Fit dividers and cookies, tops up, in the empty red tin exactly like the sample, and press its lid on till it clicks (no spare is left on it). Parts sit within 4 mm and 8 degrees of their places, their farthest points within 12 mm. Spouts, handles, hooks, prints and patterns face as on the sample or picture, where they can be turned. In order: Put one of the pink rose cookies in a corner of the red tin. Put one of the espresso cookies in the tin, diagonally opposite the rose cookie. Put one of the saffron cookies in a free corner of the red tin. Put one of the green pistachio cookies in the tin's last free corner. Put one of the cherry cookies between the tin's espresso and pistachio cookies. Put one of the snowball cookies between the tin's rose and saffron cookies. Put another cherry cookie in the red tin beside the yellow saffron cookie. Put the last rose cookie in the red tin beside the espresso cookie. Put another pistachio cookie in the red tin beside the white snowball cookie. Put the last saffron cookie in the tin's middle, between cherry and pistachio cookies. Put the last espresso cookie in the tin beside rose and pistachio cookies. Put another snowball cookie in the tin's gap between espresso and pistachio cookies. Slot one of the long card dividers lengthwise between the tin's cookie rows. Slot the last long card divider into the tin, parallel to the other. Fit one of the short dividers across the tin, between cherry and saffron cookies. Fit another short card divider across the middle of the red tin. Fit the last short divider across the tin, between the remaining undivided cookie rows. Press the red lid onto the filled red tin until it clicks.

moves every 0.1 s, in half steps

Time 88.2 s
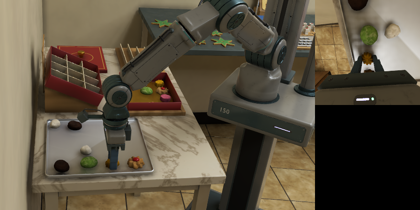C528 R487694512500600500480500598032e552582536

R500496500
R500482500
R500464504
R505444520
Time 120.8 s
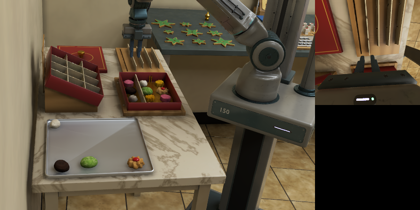C528 R494677679500600500598500520018e528572609

R484500609e477548577
R483500603e485548577
R485500595e492544572
R488500568e496534554
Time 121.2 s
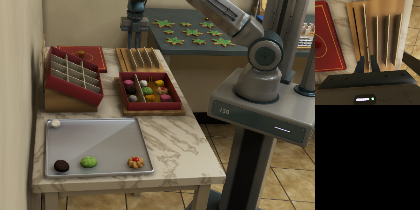C528 R491677700500600500598500520018e525583625

R493500542e497522534
R497500518
R498498508
hold
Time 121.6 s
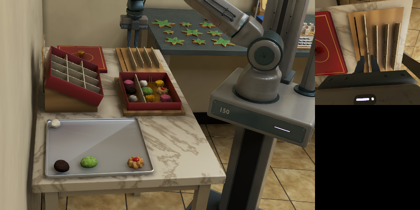C528 R490677704500600500598500520018e524586630

R500500500
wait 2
R502514500
R504528500
R504540500
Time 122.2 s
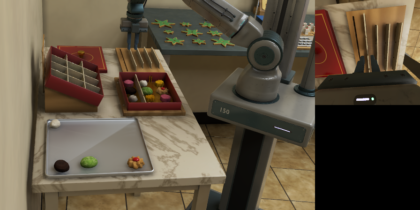C528 R490681704500600500598500520018e524587630

R502544500
R502540500
R502530500
R500514500
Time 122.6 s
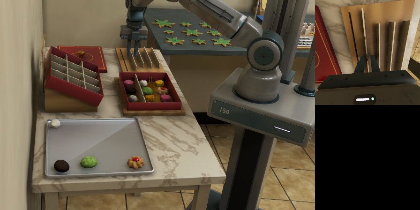C528 R491689704500600500598500520018e523591632

R500504500
hold
R500500500500500500492
hold
R500500500500500500496
